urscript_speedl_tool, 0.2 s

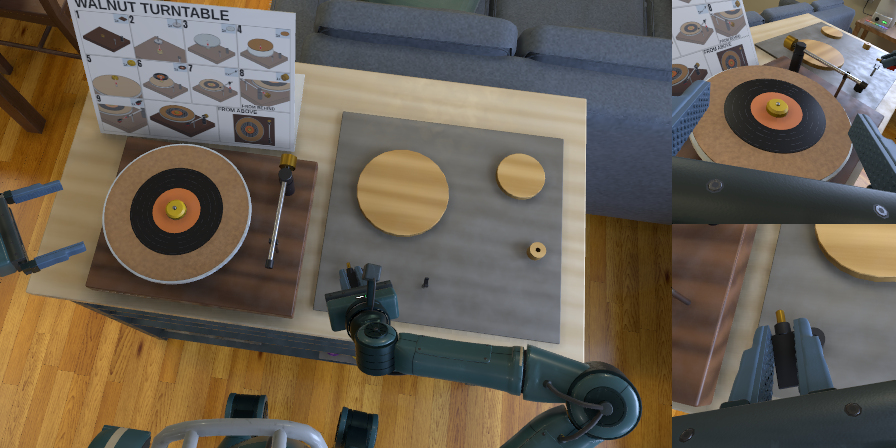R 31 1007 236, -15 71 69, 98 0 21, 17. L -438 901 309, 87 24 44, 45 0 -89, 108. Base. Camera 1137, 0 95 31, 100 0 0

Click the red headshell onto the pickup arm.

speedl(in_tool([0.007, -0.229, -0.017, -0.26, 0.01, 0.23]), a=5) # right
rq_move(255) # right
speedl(in_tool([0.000, 0.000, 0.000, 0.00, 0.00, 0.00]), a=5) # left
rq_move(4) # left
set_base([0.000, 0.000, 0.00])
